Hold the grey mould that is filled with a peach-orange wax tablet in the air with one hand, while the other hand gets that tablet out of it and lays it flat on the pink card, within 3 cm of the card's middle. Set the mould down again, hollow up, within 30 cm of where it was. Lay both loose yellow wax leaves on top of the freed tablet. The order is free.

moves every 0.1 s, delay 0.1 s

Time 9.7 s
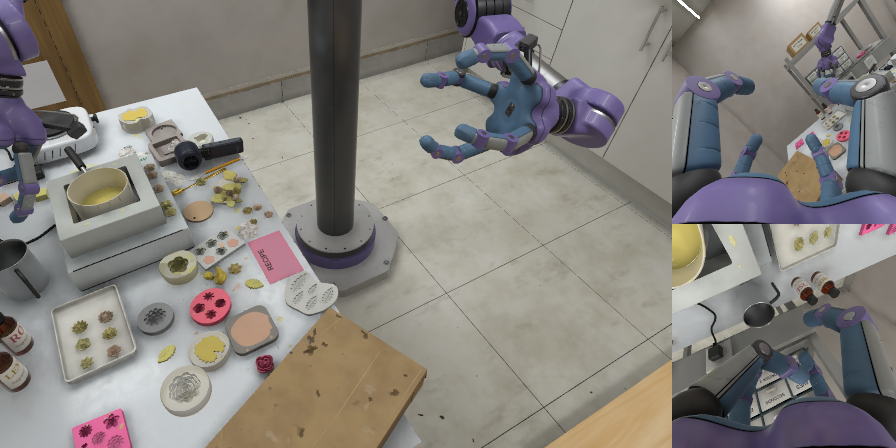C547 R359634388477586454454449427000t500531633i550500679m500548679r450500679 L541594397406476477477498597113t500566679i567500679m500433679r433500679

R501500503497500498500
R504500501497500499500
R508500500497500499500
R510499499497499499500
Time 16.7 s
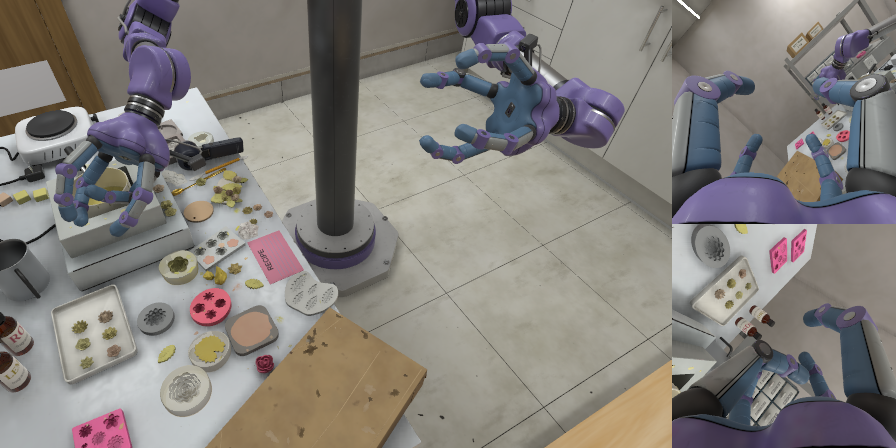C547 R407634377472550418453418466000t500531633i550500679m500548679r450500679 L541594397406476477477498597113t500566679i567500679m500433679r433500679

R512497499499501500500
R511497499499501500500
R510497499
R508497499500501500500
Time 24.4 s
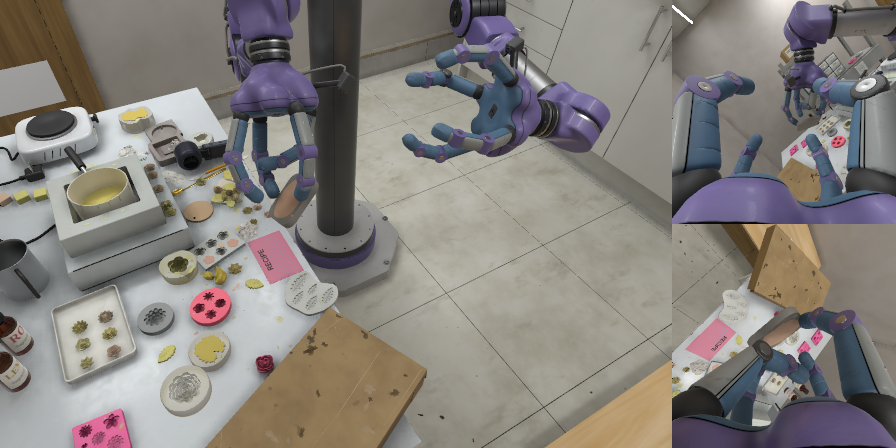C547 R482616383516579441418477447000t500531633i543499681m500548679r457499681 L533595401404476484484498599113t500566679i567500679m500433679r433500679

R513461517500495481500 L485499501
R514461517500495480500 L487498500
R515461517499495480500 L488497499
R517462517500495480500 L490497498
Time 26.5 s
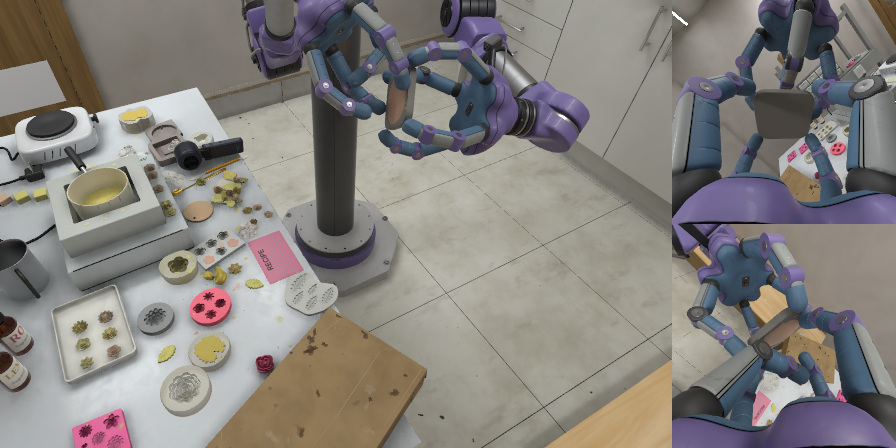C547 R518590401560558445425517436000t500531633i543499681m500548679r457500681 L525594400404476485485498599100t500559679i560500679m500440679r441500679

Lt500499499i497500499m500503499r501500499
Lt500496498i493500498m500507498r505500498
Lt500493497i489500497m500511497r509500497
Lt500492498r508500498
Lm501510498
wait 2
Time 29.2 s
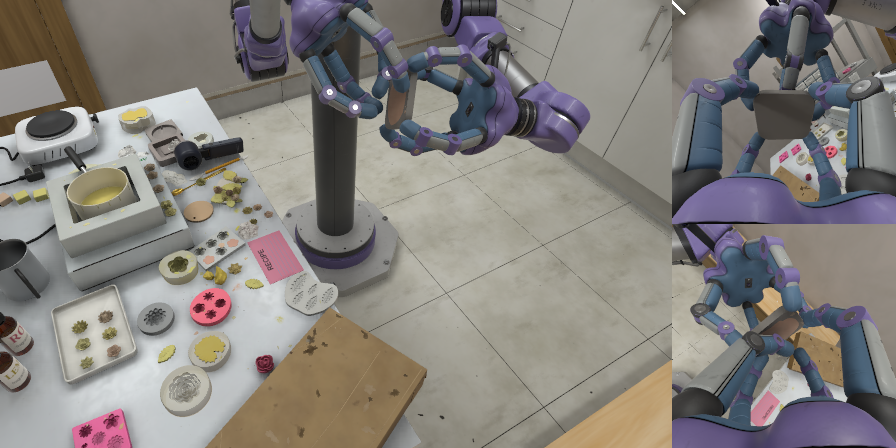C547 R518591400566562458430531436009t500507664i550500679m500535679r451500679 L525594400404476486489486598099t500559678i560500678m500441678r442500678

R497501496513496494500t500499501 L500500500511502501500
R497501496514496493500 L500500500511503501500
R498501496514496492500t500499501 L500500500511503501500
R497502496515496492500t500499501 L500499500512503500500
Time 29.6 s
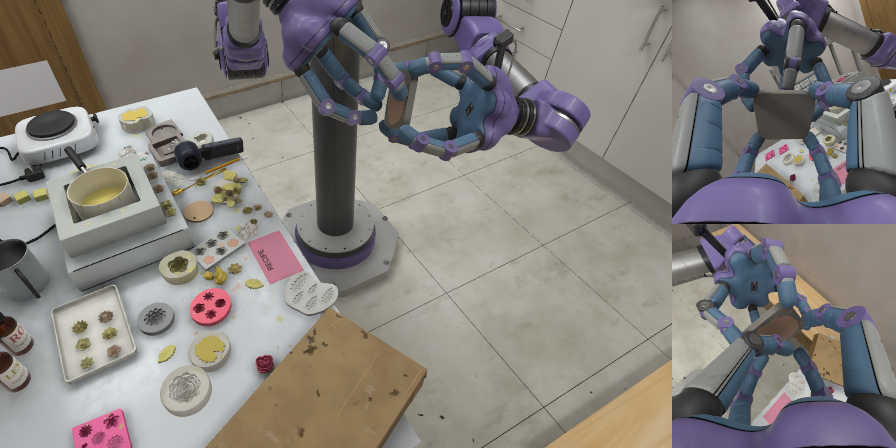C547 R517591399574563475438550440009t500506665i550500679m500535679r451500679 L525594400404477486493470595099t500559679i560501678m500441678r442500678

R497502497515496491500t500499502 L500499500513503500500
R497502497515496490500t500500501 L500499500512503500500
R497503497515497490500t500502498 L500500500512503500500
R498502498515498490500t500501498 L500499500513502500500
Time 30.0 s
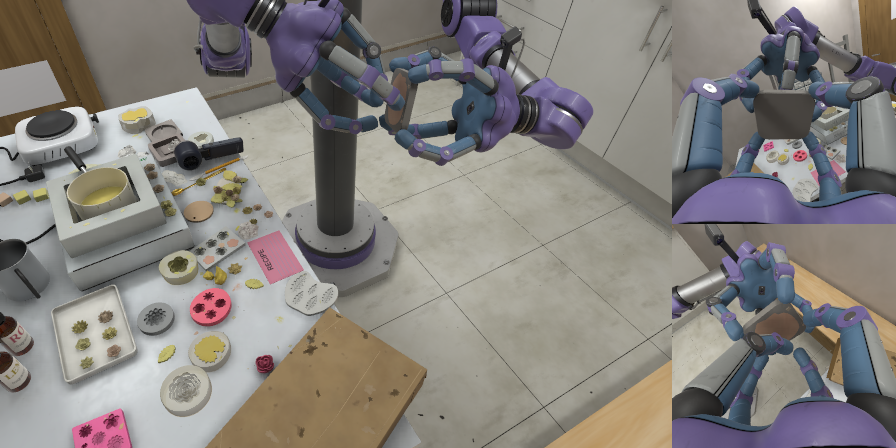C547 R516592398583556493449570451010t500506666i550500679m500535679r451500679 L525594400403480486497453588099t500559679i560501678m500441678r442500678

R499503498515498489500 L501499500513502500500i490500498r508501499
R499503498515498488500t500500498 L500500500513502500500
R498504498515499488500 L500500500512503499500
R498503499514499489500t500501499 L500500500512503499500
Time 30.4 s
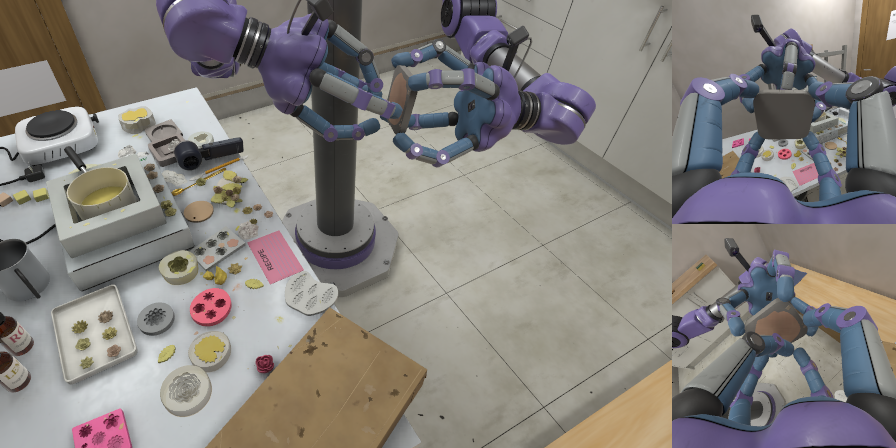C547 R516593398591542506462587467009t500507663i550500679m500535679r451500679 L525594400403483485500437578099t500559679i560501678m500441678r442500678

R499503500513499489500 L500499500511502499500
R499503500513500489500 L500499500511501499500
R499504500512501489500 L500499500511501499500
R499504500511501490500t500500501 L500500500510501499500
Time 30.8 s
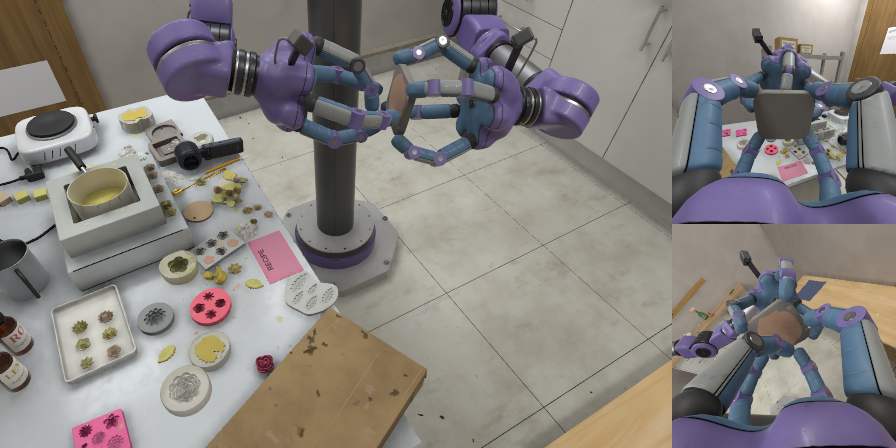C547 R515593398596525513477596485008t500507663i550500679m500535679r451500679 L525593400402487485500425566099t500559679i560501678m500441678r442500678

R500503500511500491500t500499501 L500499500509501499500
R500502500510500491500t500499501 L500499500508501499500
R501503500507500490500t500499501 L500499500506501496500
R501505501504501489500t500499502 L500498500504500492500
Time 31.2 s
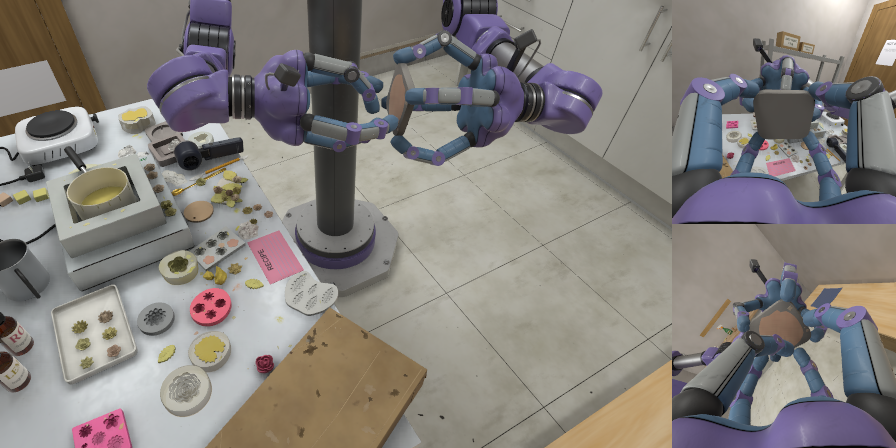C547 R515594398598510515490600498009t500507664i550500679m500535679r451500679 L525594400402491485499418557099t500559679i560501678m500441678r442500678

R503505501502500488500t500499502 L501497500502500488500
R503505501502500487500t500499502 L500497501502500487500
R503505500502500486500 L500497500502500487500
R502505500502500487500t500501498 L499497500502500487500
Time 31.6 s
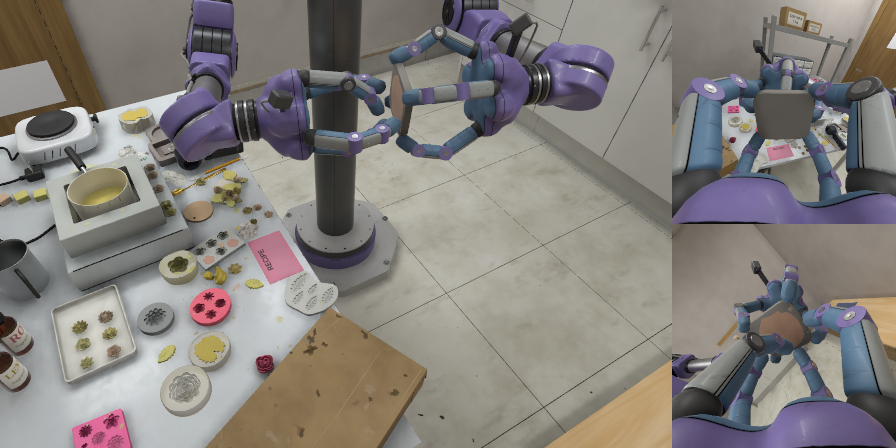C547 R517595398599491515509600502010t500505667i550500679m500535679r451500679 L525593400402509485484417554099t500559679i560501678m500441678r442500678

R502504500502500488500t500500499 L500497500501501487500
R502504501502500488500t500500499 L500498500501501488500
R501504501501500489500t500501498 L499497500501500489500
R501504500501500490500 L499498500502500490500
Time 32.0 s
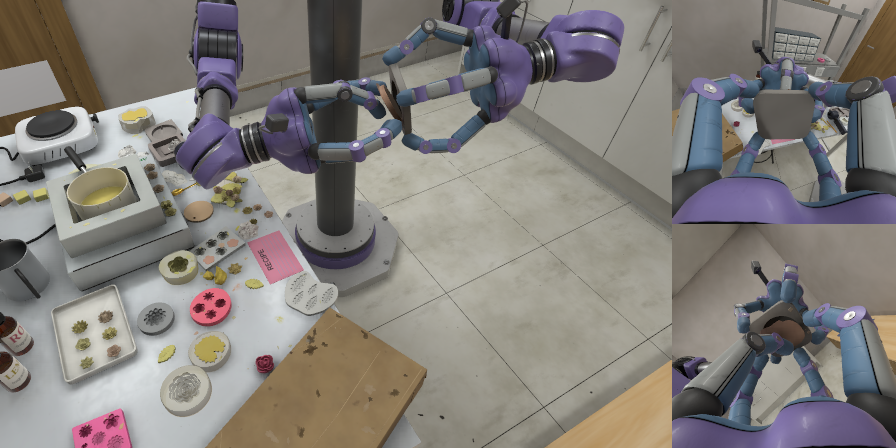C547 R517596399596474514526597504010t500506665i550500679m500535679r451500679 L525593400405526486470420552099t500559679i560501678m500441678r442500678

R501503500501500493500t500501498 L500499500501500493500
R501501500
L500499500500500499500i489499498m502510498r507502499
hold
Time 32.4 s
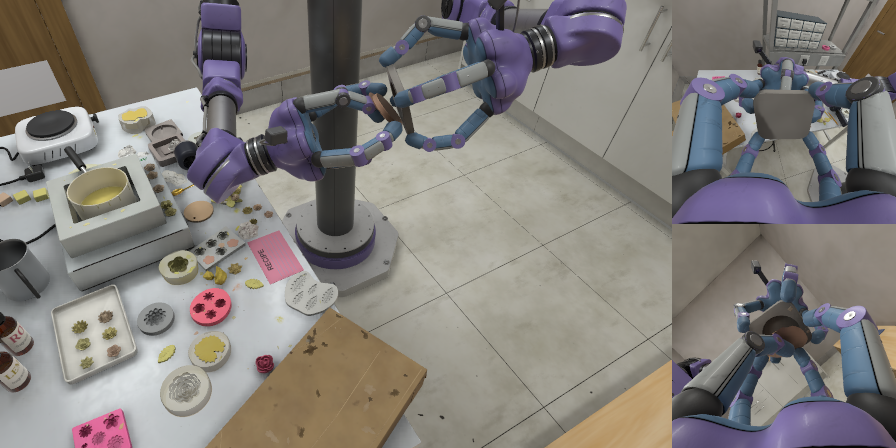C547 R517597398594468514532595505009t500507663i550500679m500535679r451500679 L525593400407533486465422551099t500559679i560500678m500441678r442500678

hold
Rt500500501i495500502r507500501
Rr505500502
Rt500499502i495500502r505500502
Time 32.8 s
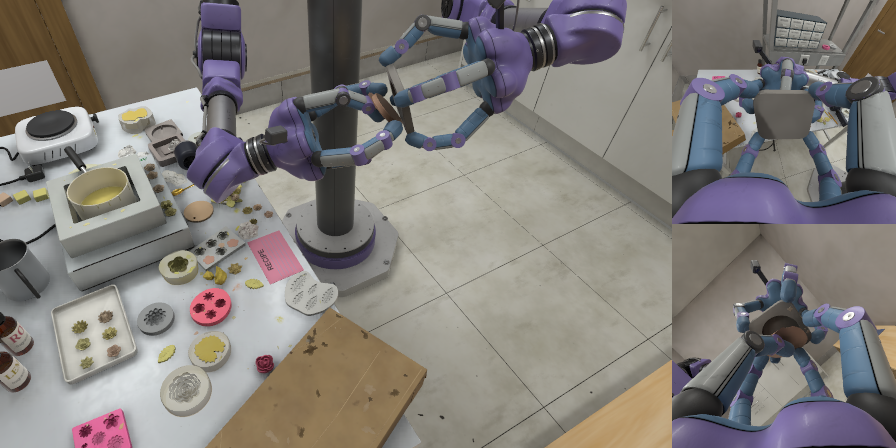C547 R517597398594468514531595505009t500507664i547500680m500535679r454500681 L525592400407533486465422551099t500559679i560500678m500441678r442501678

Rt500499502i494500501r506500501
Ri494500501r508500500
Rt500499502i493500500r509500499
Ri491500499r509500498
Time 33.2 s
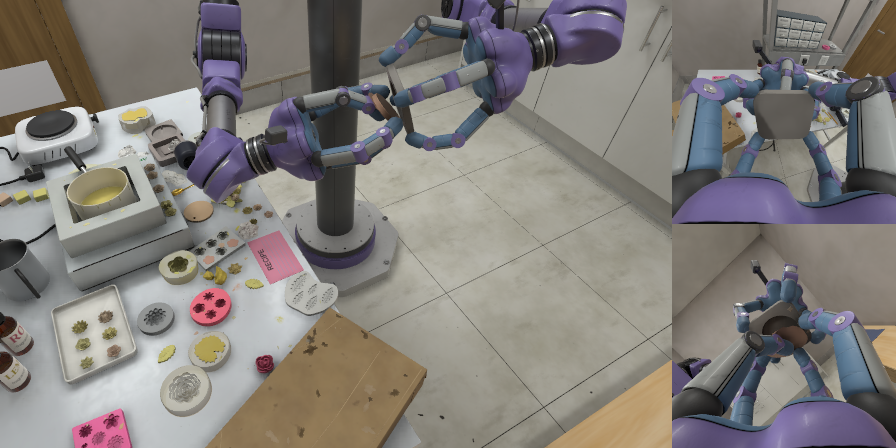C547 R517597398594468514531595505010t500506666i541500682m500535679r462499681 L525592400407533486465422551099t500559679i560500678m500441678r442501678

Rt500501498i491500498m500499500r510501498
Rt500497501i490500498r510501498
Rt500494502m500498499r510501497
Rt500499499 Li489501498r507500499
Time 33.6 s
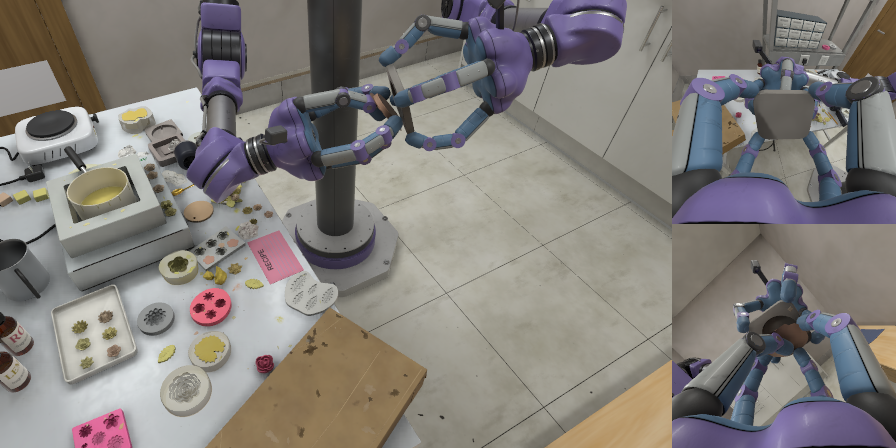C547 R517597398594468514531595505012t500504667i539500682m500535679r463500682 L525593400407533486465422551099t500559679i560500678m500441678r442501678

Ri491501497m499497499
Rt500503497m499497499
R497500500t500504496 L501500500
R492499499 L504499501
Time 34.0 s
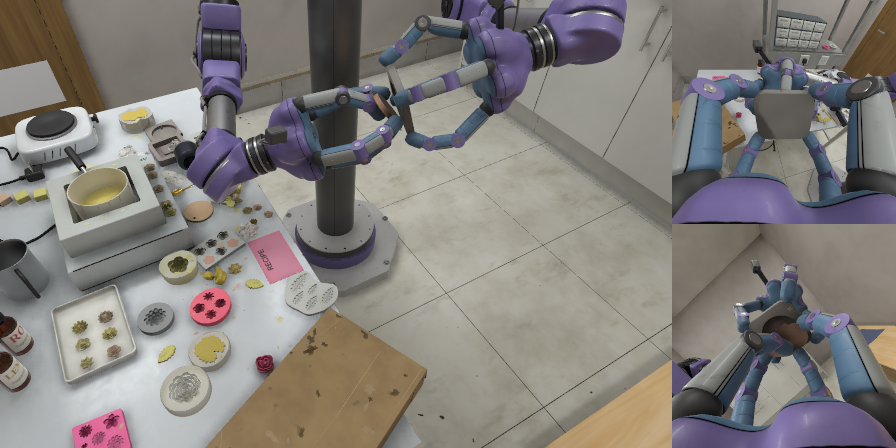C547 R517597398594468514531595505010t500506663i539500682m500535679r463500682 L525593400407533486465422551099t500559679i560501678m500441678r442500678

R485499498 L507498501
R480500497 L508497501
R477504497499500501500 L508497501
R477507498495499503500 L508497501
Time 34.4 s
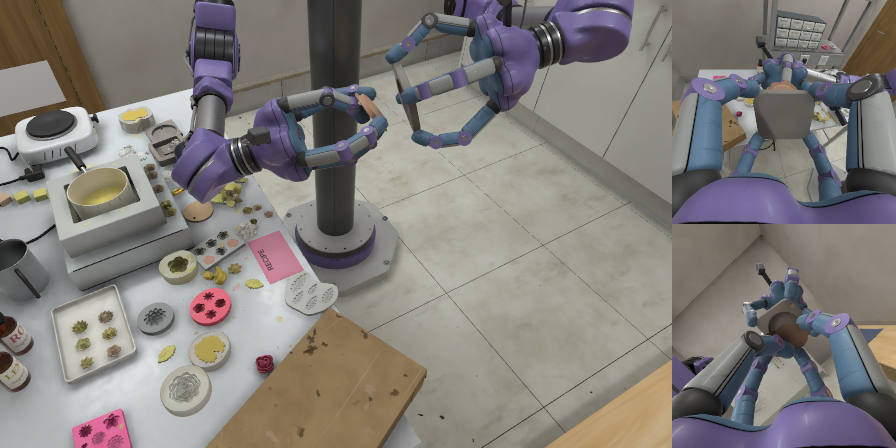C547 R509597397594469514531595505008t500508661i539500682m500535679r463500682 L528591401407533486465422551099t500559679i560501678m500441678r442500678

R480509499492498505500 L506498501
R486512499489497507500
R490514501487497509500
R491515501486496511500
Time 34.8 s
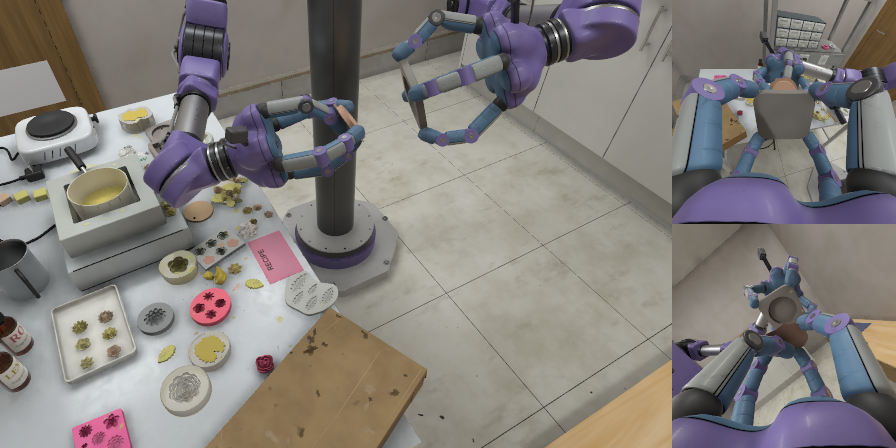C547 R503602397596480521522597491008t500508661i539500682m500535679r463500682 L530591401407533486465422551099t500559679i560501678m500441678r442500678

R491517502485496512500
R490517502484496512500
R490517502483496512500
R491517502483496512500
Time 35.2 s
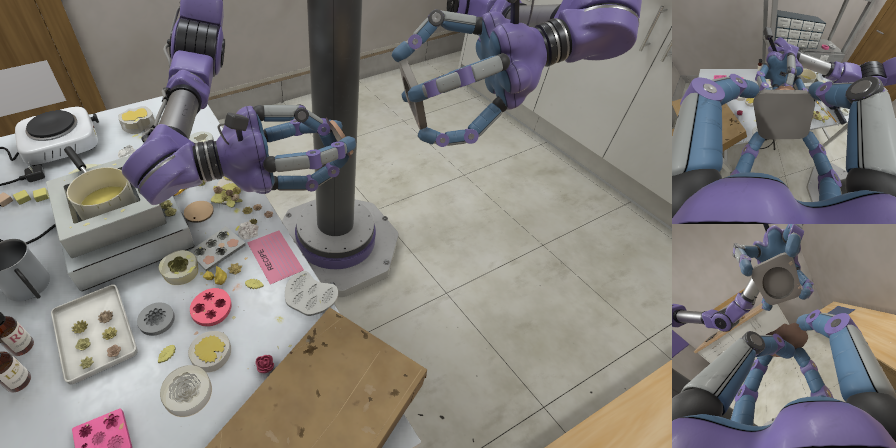C547 R498610398596502528507595469008t500508661i539500682m500535679r463500682 L530591401407533486465422551099t500559679i560501678m500441678r442500678

R491518502484496512500
R491517502484495512500
R490517502484495512500
R491517502483496513500
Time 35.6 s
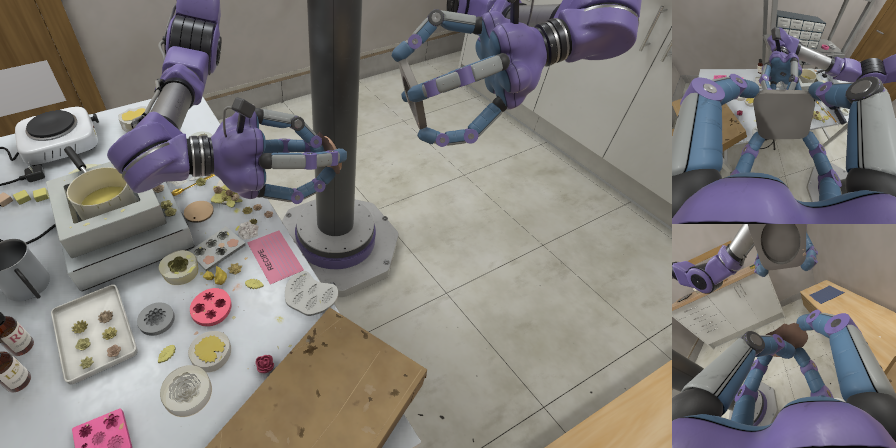C547 R494619399592525531494585448007t500508661i539500682m500535679r463500682 L530591401407533486465422551099t500559679i560501678m500441678r442500678

R491518503483496513500 Li489499498m501510498r507502499
R491517503484496512500
R491518503484496512500
R491518503484496512500
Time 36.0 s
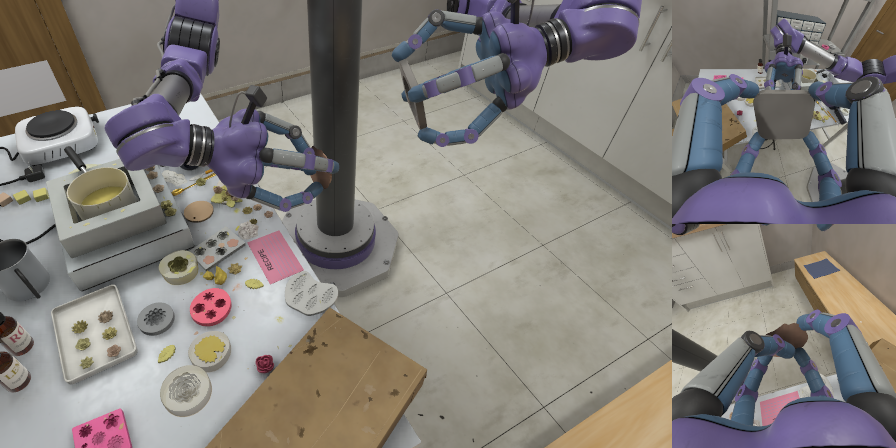C547 R490627400583548527484568428007t500508661i539500682m500535679r463500682 L530591401407533486465422551099t500559679i560500678m500441678r442501678

R491517503483496512500
R491518503484496512500
R491518503484496512500
R492518504484496512500
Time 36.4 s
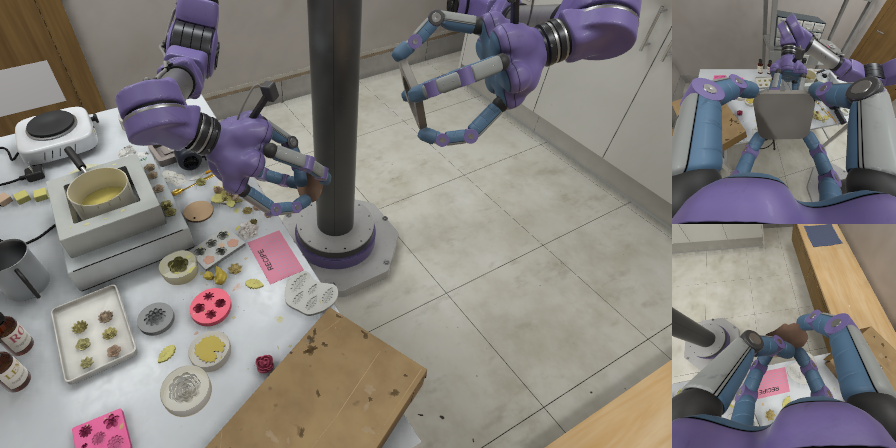C547 R486635401572567518479545413008t500508661i539500682m500535679r463500682 L530591401407533486465422551099t500559679i559500678m500441678r442501678

R492518504483496512500 Li488501498r507500499
R492518504484495512500
R491519504484495512500
R491519503484496512500
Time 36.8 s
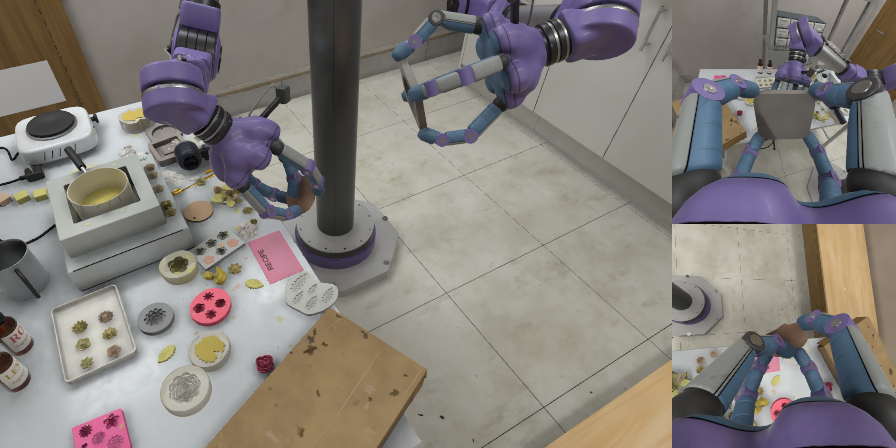C547 R482644402559581504480519404008t500508661i539500682m500535679r463500682 L530591401407533486465422551099t500559679i559501678m500441678r442501678

R491519504483496512500
R492518504483496512500
R492519504484496512500
R492519504484496511500
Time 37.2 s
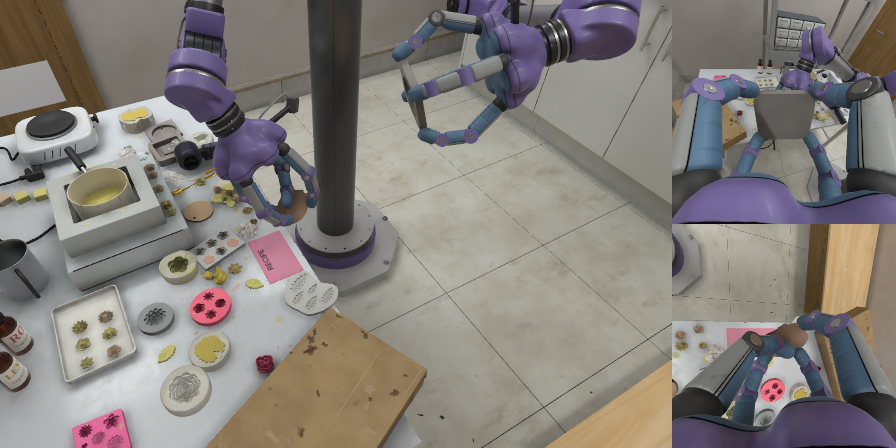C547 R478652403544589486485492402007t500508661i539500682m500535679r463500682 L530591401407533486465422551099t500559679i559501678m500441678r442501678

R492520504484496511500
R492520504483497512500
R491520504483497512500
R491520504483496512500
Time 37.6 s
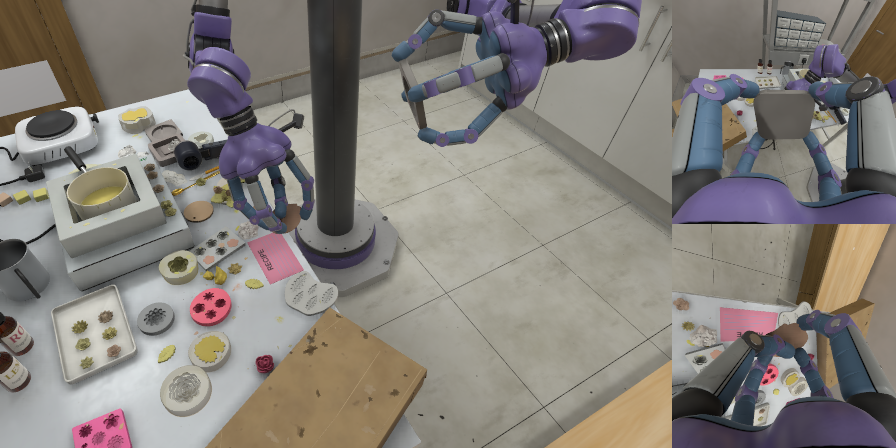C547 R474660404531589466493467406007t500508661i539500682m500535679r463500682 L530591401407533486465422551099t500559679i559501678m500441678r442500678

R491520504483496512500
R492519504484497511500
R492518504485497511500
R492518504486497510500
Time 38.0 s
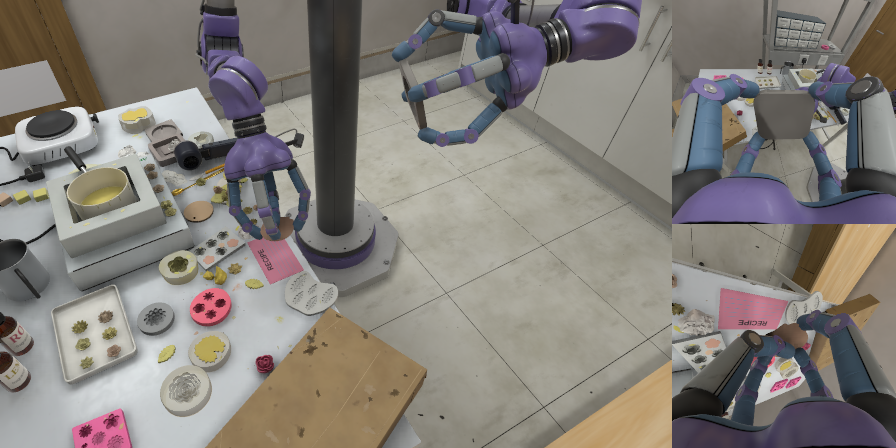C547 R470668405519583448506446416008t500508661i539500682m500535679r463500682 L530591401407533486465422551099t500559679i559501678m500441678r442500678

R493520503488497508500
R495523503491498507500
R497526502494499505500
R499526501
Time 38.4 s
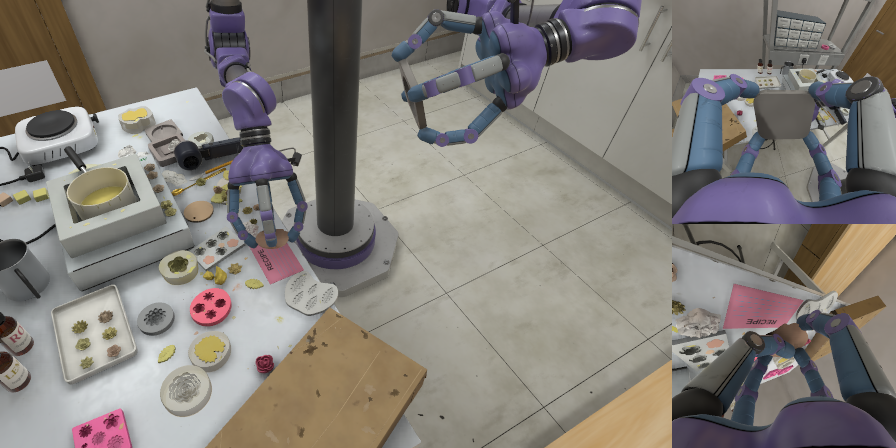C547 R467677405513577438515436424008t500508661i539500682m500535679r463500682 L530591401407533486465422551099t500559679i559501678m500441678r442500678

R500524500 Lm503509498
R500519500
R500512501
R500506501
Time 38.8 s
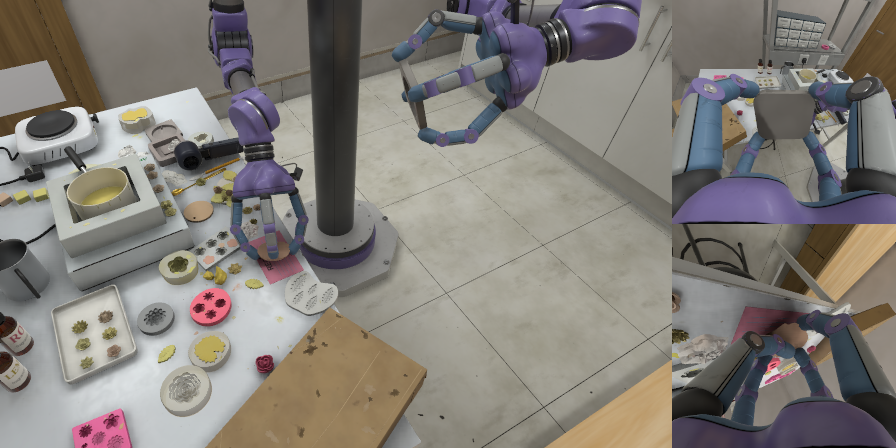C547 R467685405513577437515436425007t500508661i539500682m500535679r463500682 L530591401407533486465422551099t500559679i559501678m500441678r442500678

hold
hold
hold
Rt500515486i506500499m500506499r494500499
hold
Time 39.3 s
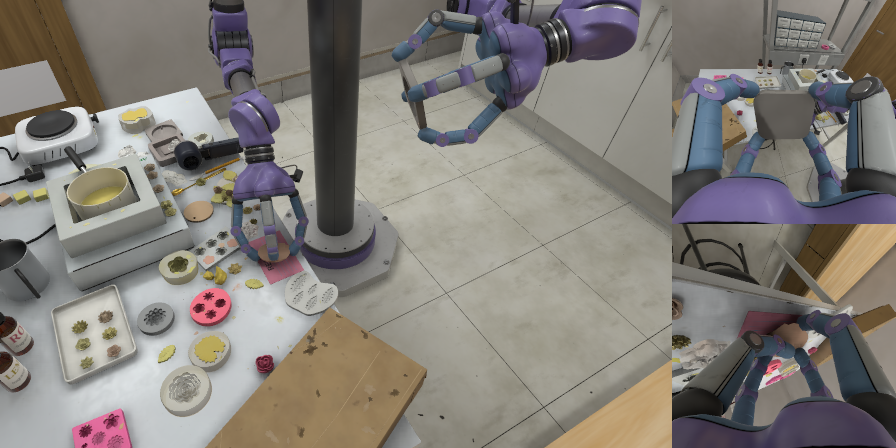C547 R467685405513577437515436425005t500511659i540500682m500536679r463500682 L530591401407533486465422551099t500559679i559501678m500441678r442500678

Rt500514486
Rt500510487i507500500m500508501r493500500
Rt500508488i506500499m500507501r494500499
Rt500505490i505500499r495500499
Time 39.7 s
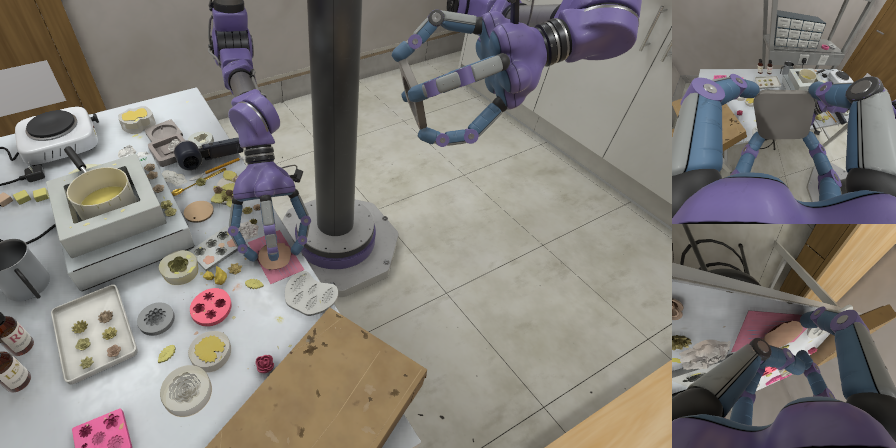C547 R467685405513577437515436425000t500529639i547500681m500544679r455500681 L530591401407533486465422551099t500559679i559501678m500441678r442500678

Rt500502493i505500498r495500498
Rt500501497i506500499r494500499
Ri507500499r493500499
Rr492500500
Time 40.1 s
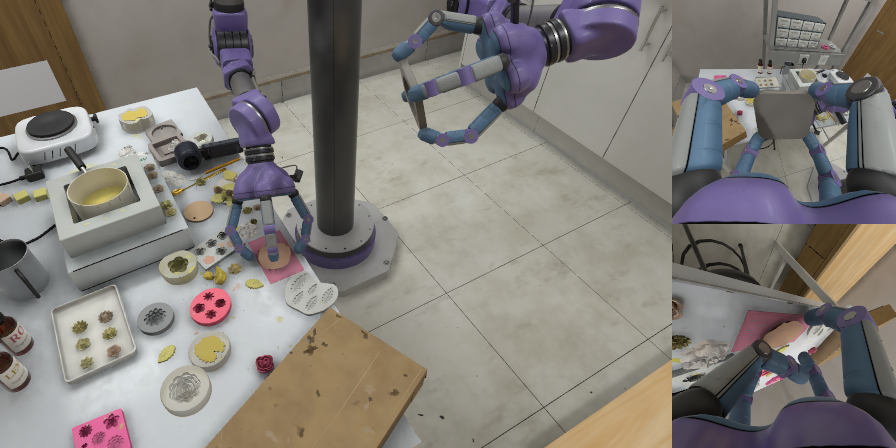C547 R467685405513577437515436425000t500531633i554500679m500547679r448500679 L530591401407533486465422551099t500559679i559501678m500441678r442500678

hold
hold
hold
R500491500 L499500500497500501500
R500481500 L498501500494501503500i488500497m501509498r506502499
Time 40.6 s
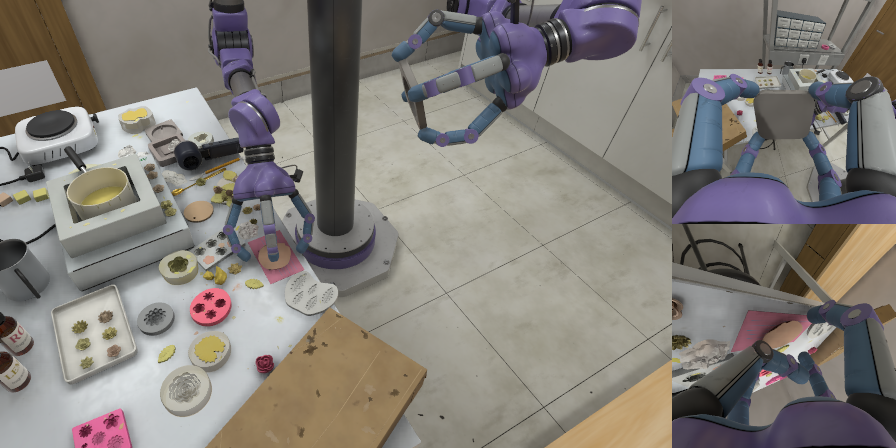C547 R467685405513577437515436425000t500531633i557500679m500547679r443500679 L530591401407533486465422552099t500559679i559501678m500441678r442500678

R500471499 L498502500492502504500
R502465498500501498500 L497502499490502505500
R507460494501504494500 L496503499487502506500
R513457490502507489500 L495504500485503506500
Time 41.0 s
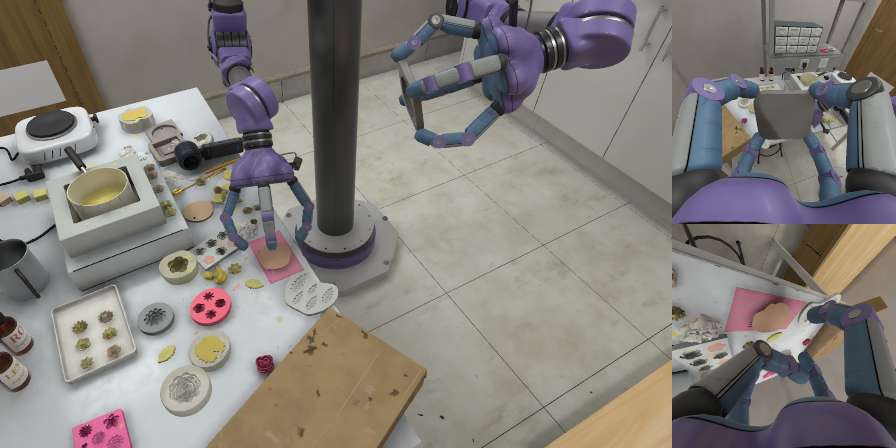C547 R468672405514576437512435425000t500531633i557500679m500547679r443500679 L528591401404525485471428563099t500559679i559500678m500441678r442501678

R518456488503509486500 L496504500484503507500
R519457488503510485500 L495503499483503507500
R519457489503510484500 L496504499483502507500
R520456489503509483500 L496503499483502508500
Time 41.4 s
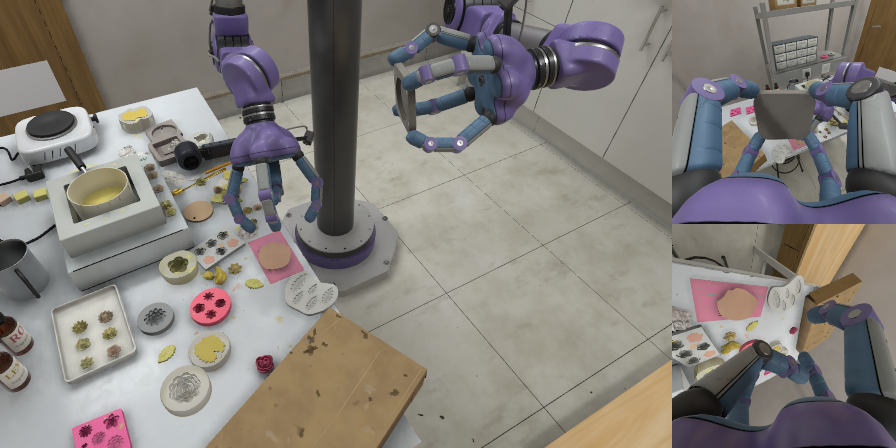C547 R475654400520575437489438422000t500531633i557500679m500547679r443500679 L526592400402512484480443580099t500559679i559500678m499441678r441501678

R520455491504509484500 L497503500483501508500
R520453492504509484500 L498502500483500507500
R519451494504508483500 L499502500484499507500
R519450495505508483500 L499502500484499507500i489501498m503509498r507500499
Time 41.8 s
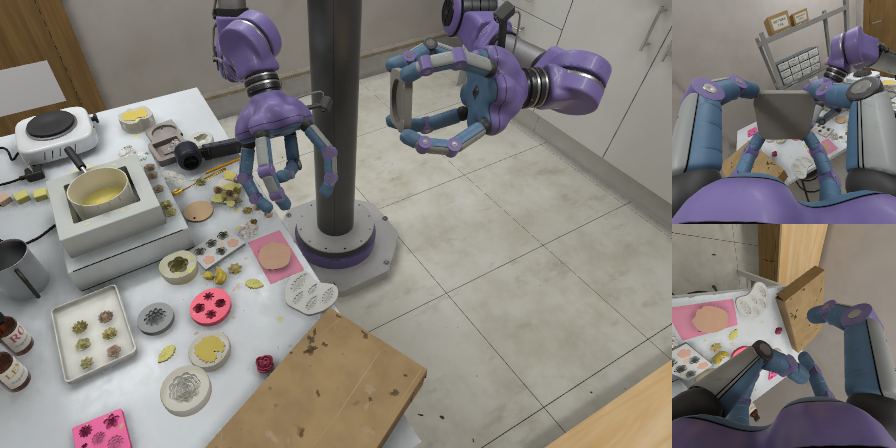C547 R484634397530573438465448422000t500531633i557500679m500547679r443500679 L525593400401498484486463592099t500559679i559500678m499441678r441501678

R519452496505508484500 L500503500485498507500
R519455498505508484500 L500502500486498506500
R518461500506508484500 L500501500487499505500
R518467501506507483500 L500500500488499505500
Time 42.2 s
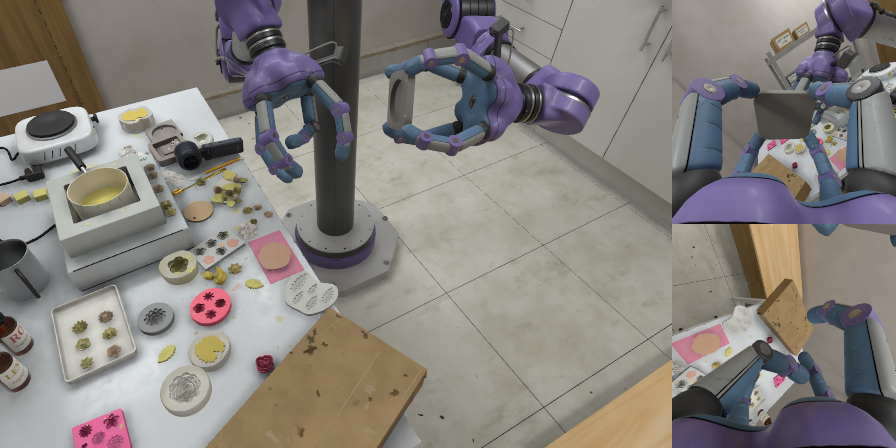C547 R492615396539569439445465424000t500531633i557500679m500547679r443500679 L525594400402485484487482597099t500559679i559501678m500441678r442501678

R519471501507507483500 L500501500491499504500
R518473502507507483500 L499501500493499503500
R518474502507506484500 L500500499494499503500
R518475503507506484500 L500501500495499502500
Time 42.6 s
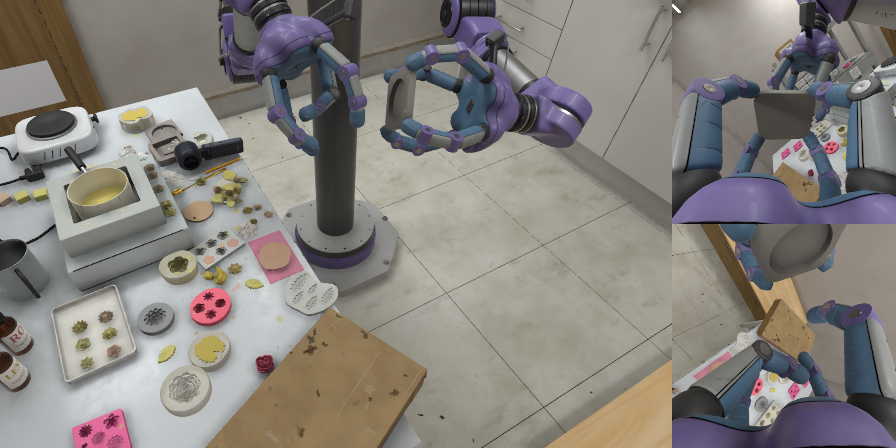C547 R500602397549565442431488429000t500531633i557500679m500547679r443500679 L525593400404478485486495599099t500559679i559501678m500441678r442501678

R518476503508505485500 L500501500497500501500
R518479503508505486500 L500500500
R520482504506504489500
R524488505505503491500
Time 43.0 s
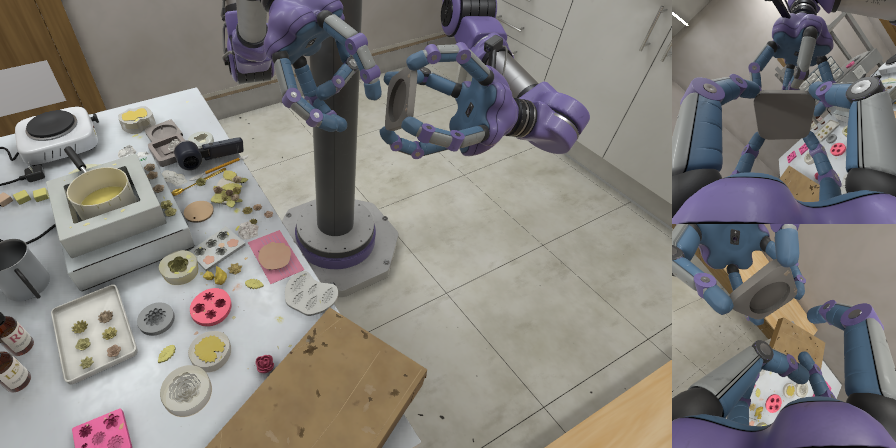C547 R508593398557560444425510434000t500531633i557500679m500547679r443500679 L525594400404476486486498599099t500559679i559501678m500441678r442501678

R525496505
R524503504501500498500
R520504503
R515504502
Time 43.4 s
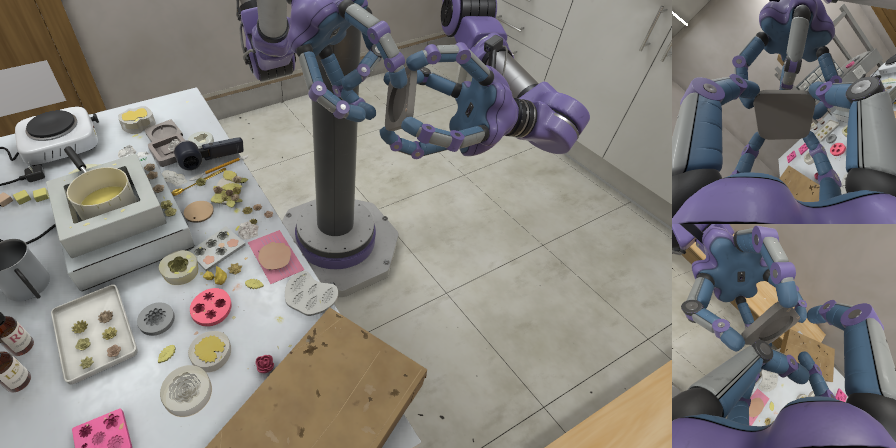C547 R518591400560558446425518436000t500531633i557500679m500547679r443500679 L525594400404476486486498599099t500559679i559501678m500441678r442501678

R508502501
hold
hold
R500500500
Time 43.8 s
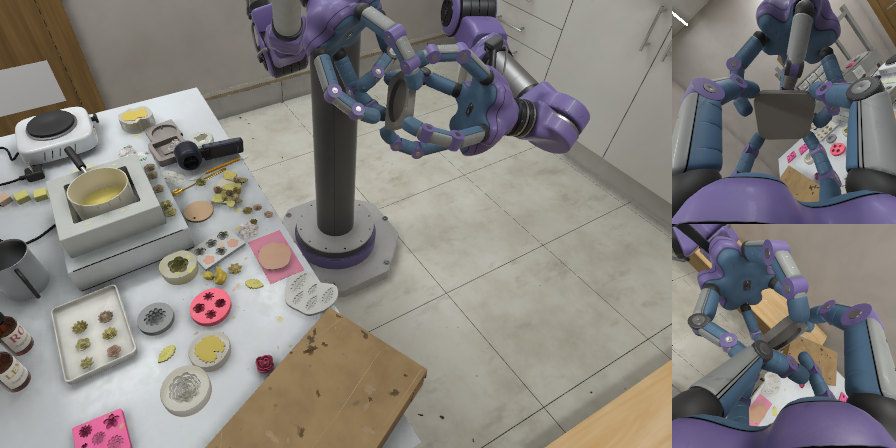C547 R521592401560558446425518436000t500531633i557500679m500547679r443500679 L525594400404476486486498599099t500559679i559501678m500441678r442501678

hold
Ri493500501r507500501
hold
Ri492500501r507500501
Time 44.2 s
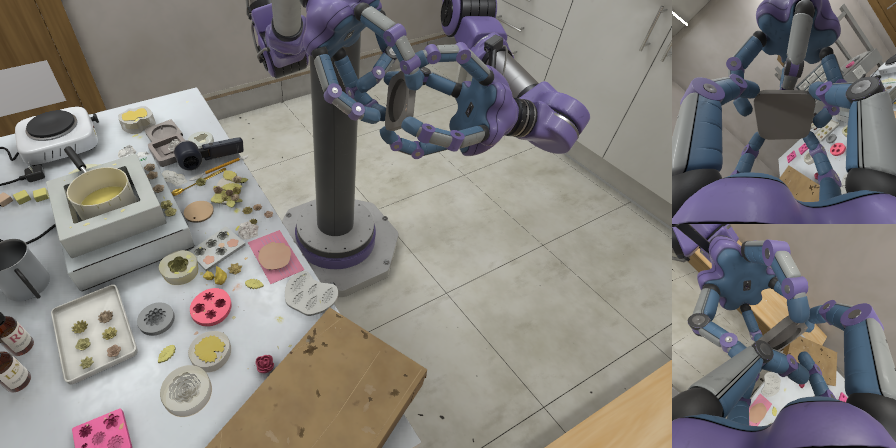C547 R521592401560558446425518436000t500531633i554500680m500547679r446500680 L525594400404476486486498599099t500559679i559501678m500441678r442501678

Ri491500500r508500500
Ri490500499r509500499
Ri489500498r510501499
hold
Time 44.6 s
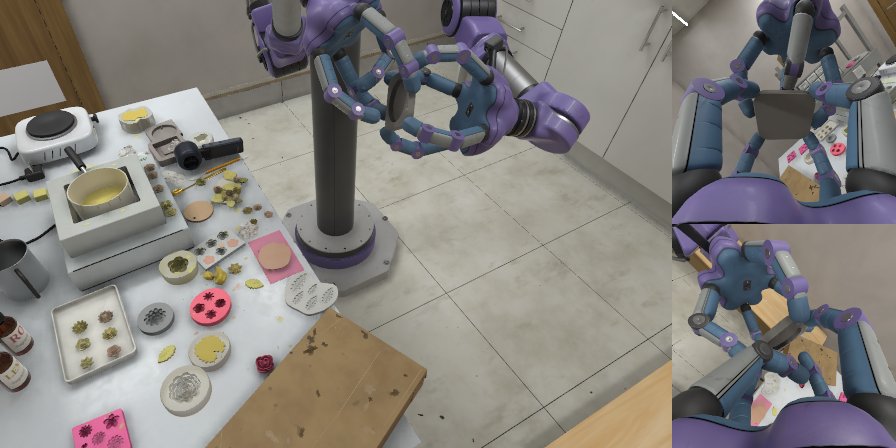C547 R521592401560558446425518436000t500531633i548500681m500547679r449500681 L525594400404476486486498599099t500559679i559501678m500441678r442500678

hold
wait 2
Lt500496499i495500499m501505499r504501499
Lt500501500i499500500m500501500r501500500
Lt500502500i502500500m500498500r498500500
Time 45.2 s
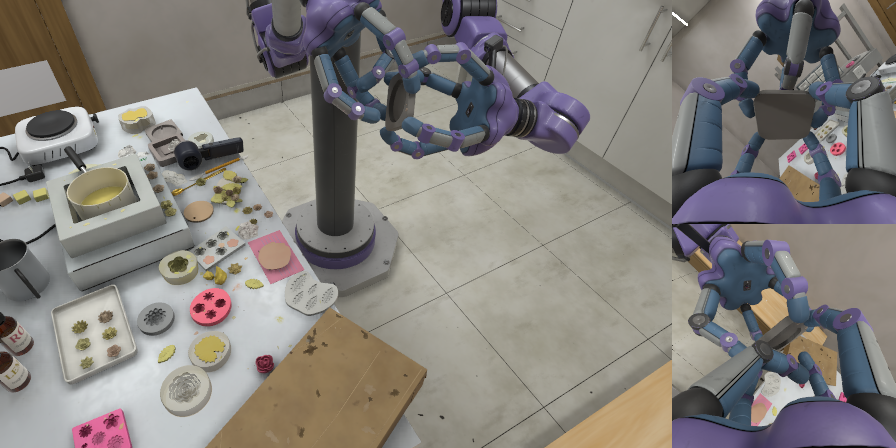C547 R521592401560558446425518436000t500531633i548500681m500547679r450500681 L525594400404476486486498599101t500560679i560501678m500440678r441500679

L500500500500500500500t500504500i504500500m500496500r496500500
Lt500506500i507500500m500493500r493500500
Li505499500r493500500
Lr496500500
Lm500499500
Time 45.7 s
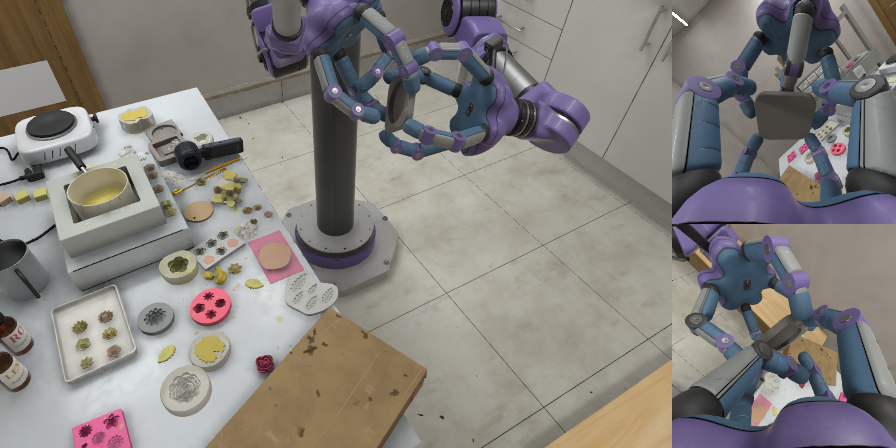C547 R521592401560558446425518436000t500531633i548500681m500547679r449501682 L525594400404476486486498599112t500566679i566501678m500434678r434500679

hold
hold
R494498499 L502500501
R488497498 L505501501
R481495497 L508502501
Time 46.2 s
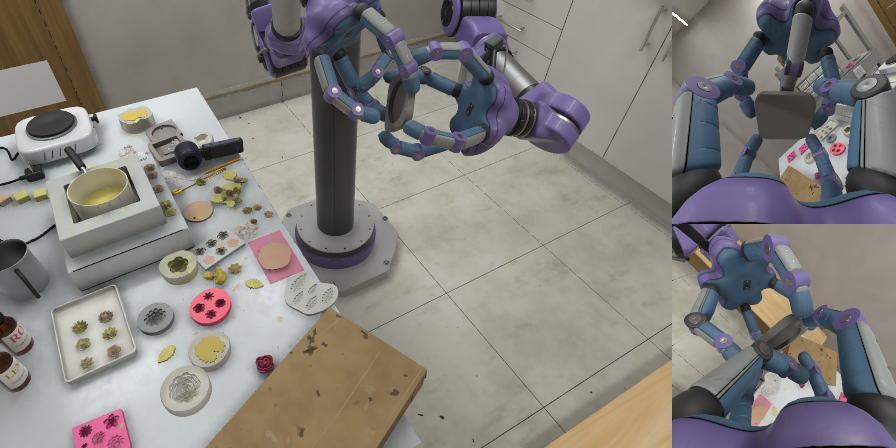C547 R520591400560558445425517436000t500531633i548500681m500547679r449501682 L526594400404476486486498599113t500566679i566500678m500433678r434500679

R477494497 L509503501
R471493496 L511503502
R467494494500500501500 L512503502
R463501491500501504500 L513503502
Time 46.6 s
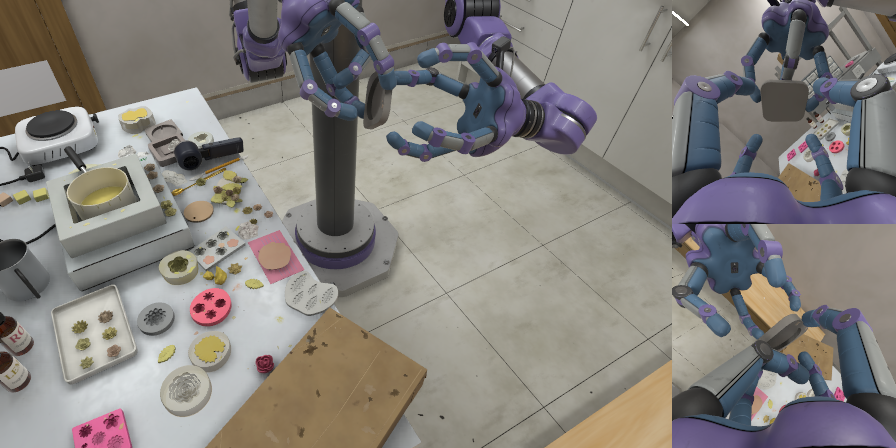C547 R509589399560558445425517436000t500531633i548500681m500547679r449501682 L530595401404476486486498599113t500566679i566500678m500433678r434500679

R463511488500502508500 L512503501
R467524485501504513500 L511502501
R474534482501505517500 L510502501
R480540482501505519500 L509502501
